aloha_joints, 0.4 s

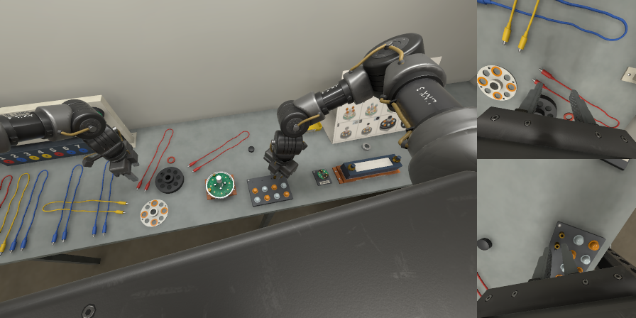R joints 79 32 -125 109 -53 -21 45, 402 -243 849, 0 1 -100, -88 -48 0, 20. L joints 82 28 -119 82 -56 -2 51, 539 269 872, 0 -1 -100, 100 -7 0, 53. Torso joints 864. Base. Head -15 60. Camera 114 -17 1543, 48 -13 -87, -26 -97 0
[1.435, 0.496, -2.081, 1.437, -0.982, -0.043, 0.892, 0.48, 1.388, 0.550, -2.186, 1.908, -0.925, -0.363, 0.781, 0.18, 0.864, 0.000, 0.000, 0.000, -0.263, 1.046]

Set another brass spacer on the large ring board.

[1.435, 0.497, -2.081, 1.438, -0.982, -0.043, 0.892, 0.48, 1.347, 0.542, -2.189, 1.865, -0.898, -0.379, 0.749, 0.18, 0.864, 0.000, 0.000, 0.000, -0.262, 1.046]
